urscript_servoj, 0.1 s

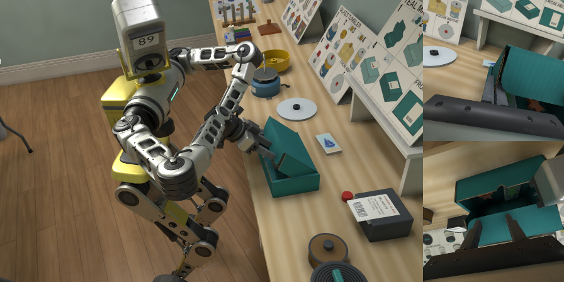R joints 101 47 -100 136 -131 73 82, 432 -100 141, 68 20 -71, -29 96 0, 52. L joints 101 -7 -127 117 -139 115 150, 428 40 93, 91 32 -26, 35 -94 4, 2. Torso joints 330. Base. Camera 549 -980 889, -26 75 -61, 97 22 -14
servoj([1.7598, 0.8233, -1.7476, 2.3822, -2.2906, 1.2656, 1.4242]) # right
rq_move(135) # right
servoj([1.7705, -0.1160, -2.2110, 2.0361, -2.4182, 2.0098, 2.6212]) # left
rq_move(250) # left
set_torso([0.330])
set_base([0.000, 0.000, 0.0000])

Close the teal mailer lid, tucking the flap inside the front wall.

servoj([1.7865, 0.8271, -1.7441, 2.3847, -2.2566, 1.2696, 1.4166]) # right
servoj([1.7736, -0.1151, -2.2073, 2.0436, -2.4213, 2.0089, 2.6247]) # left
rq_move(255) # left
set_base([0.000, 0.000, -0.0002])
